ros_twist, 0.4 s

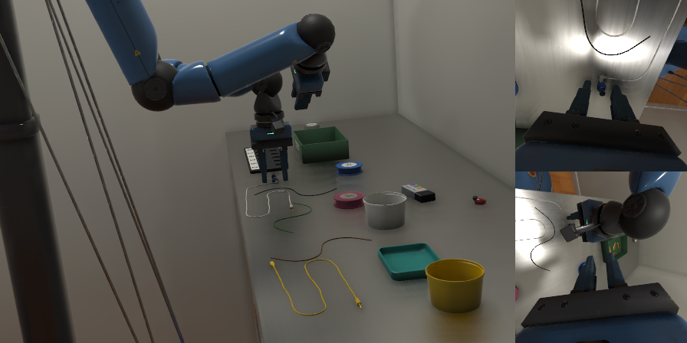R 500 -116 204, 3 74 -67, 5 67 74, 22. L 448 -31 15, 0 0 -100, -98 22 0, 38. Base. Camera 65 -1629 473, 20 94 -26, 97 -23 -10

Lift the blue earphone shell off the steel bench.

right_twist: {linear: {x: 0.000, y: 0.000, z: 0.000}, angular: {x: 0.00, y: 0.00, z: 0.00}}
right_gripper: {position: 0.022}
left_twist: {linear: {x: 0.001, y: 0.000, z: -0.003}, angular: {x: 0.00, y: 0.00, z: 0.00}}
left_gripper: {position: 0.000}
cmd_vel: {linear: {x: 0.000, y: 0.000}, angular: {z: 0.000}}
